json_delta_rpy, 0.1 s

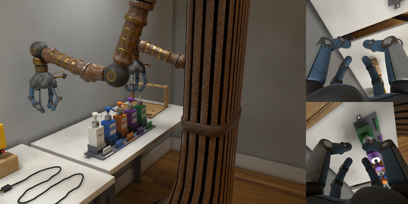R 437 -152 235, 0 1 -100, -34 94 1, 45, tips 0 -32 179, 32 0 179, 0 33 179, -32 0 179. L 614 363 235, 0 -1 -100, -91 -43 0, 50, tips 0 35 178, 34 0 179, 0 -35 179, -35 0 179. Base. Camera -549 1271 698, 49 -82 -30, -86 -52 0

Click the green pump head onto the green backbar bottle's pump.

{"right": {"position": {"x": 8.3, "y": -22.2, "z": -13.9}, "rotation": {"roll": -0.1, "pitch": -0.1, "yaw": -6.6}, "grip": 0.24}}
